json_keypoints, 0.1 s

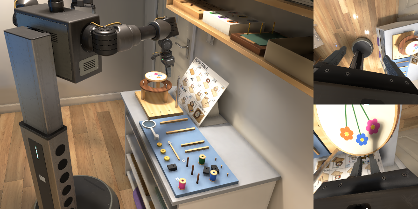R 660 -243 186, 13 -11 -99, 62 78 0, 22. L 421 223 498, 0 0 -100, 42 -91 0, 110. Base. Camera -809 -1057 930, 74 45 -50, 54 -84 5
{"right": {"points": [644.5, -230.4, 304.6, 647.2, -259.8, 186.4, 673.2, -227.1, 186.2]}, "left": {"points": [420.5, 222.6, 618.3, 448.0, 163.6, 498.3, 393.1, 281.4, 498.2]}, "base": [0.0, 0.0, 0.000]}

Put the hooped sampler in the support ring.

{"right": {"points": [645.4, -231.5, 297.3, 655.4, -252.5, 179.2, 668.0, -236.6, 179.2]}, "left": {"points": [420.0, 221.6, 618.6, 447.5, 162.7, 498.7, 392.6, 280.5, 498.6]}, "base": [0.1, 0.0, 0.000]}
